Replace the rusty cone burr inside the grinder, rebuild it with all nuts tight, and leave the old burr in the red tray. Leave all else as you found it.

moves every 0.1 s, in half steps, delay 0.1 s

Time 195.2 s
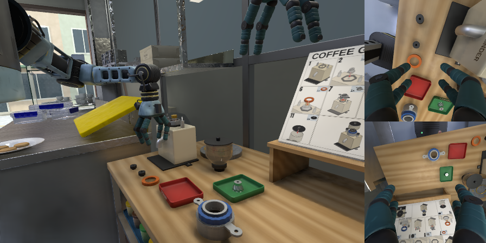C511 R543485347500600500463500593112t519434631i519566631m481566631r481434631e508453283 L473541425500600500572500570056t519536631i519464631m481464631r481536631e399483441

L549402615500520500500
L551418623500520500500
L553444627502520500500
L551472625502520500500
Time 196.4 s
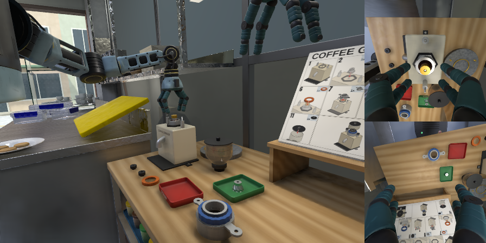C511 R543485347500600500463500593112t519434631i519566631m481566631r481434631e508453283 L489527463500600500586500551056t519536631i519464631m481464631r481536631e416482440

L499522496t500498500i500502500m500502500r500498500
L497544496t500496500i500506500m500506500r500495500
L497560496t500499500i500501500m500501500r500499500
L498558498t500495500i500507499m500507499r500493499
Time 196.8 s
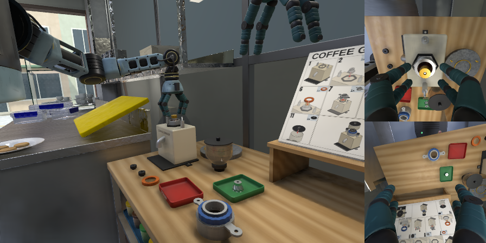C511 R543485347500600500463500593112t519434631i519566631m481566631r481434631e508453283 L489533463500600500586500551050t519534631i519467631m481467631r481533631e416484439

L498540498t500500501i500499500m500499500r500501500
hold
hold
hold
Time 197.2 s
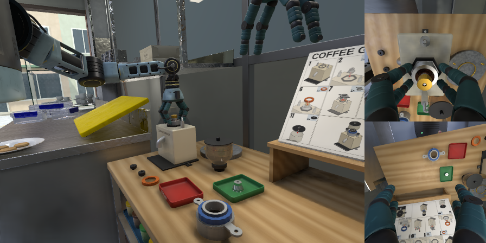C511 R543485347500600500463500593112t519434631i519566631m481566631r481434631e508453283 L489538463500600500586500551051t519534632i519467631m481467631r481534631e415485439

L499498496
Lt500494499i500506500m500506500r500494500
Lt500488499i500512500m500512500r500488500
Lt500488499i500512500m500512500
Lt500489500i500511500m500511500r500488500
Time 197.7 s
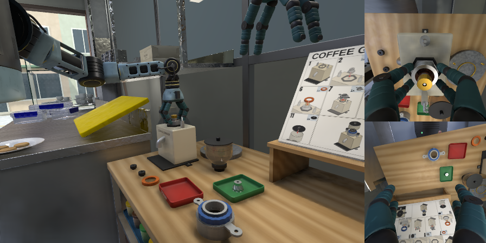C511 R543485347500600500463500593112t519434631i519566631m481566631r481434631e508453283 L489538463500600500586500551035t519525631i519474632m481474632r481526631e415485439

Lt500499500i500504499m500504499r500497499
Lt500494498i500511496m500512496r500490497
Lt499489496i500519493m500519493r500483494
Lr500482494
L498494498
L498478498
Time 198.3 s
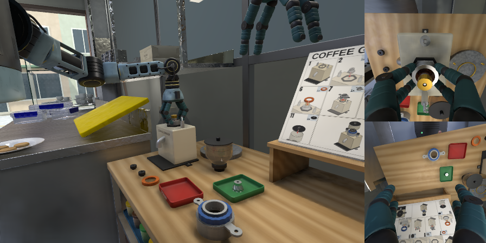C511 R543485347500600500463500593112t519434631i519566631m481566631r481434631e508453283 L489538463500600500586500551033t519524631i519475631m481475631r481525631e415485439

L497456496
L499432496
L499416496
L499406496500494500500
